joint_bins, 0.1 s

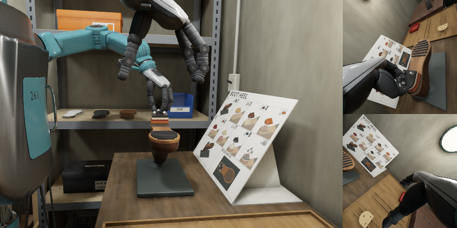R joints 68 72 -26 135 -102 102 -128, 388 -310 318, 0 0 -100, 100 0 0, 96, tips 15 -12 123, 21 106 124, 4 106 125. L joints 122 47 -120 117 85 -39 27, 471 132 203, 0 1 -100, -70 72 0, 20, tips 15 -29 125, 24 -64 126, 7 -64 126. Torso joints 344. Base. Camera 308 -702 314, 24 96 -15, 97 -24 2

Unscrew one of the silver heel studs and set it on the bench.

128 128 128 128 128 128 128 255 128 128 128 128 128 128 128 128 128 108 131 152 115 153 113 75 53 128 128 128 128 128 128 128 128 128 128 128 128 128
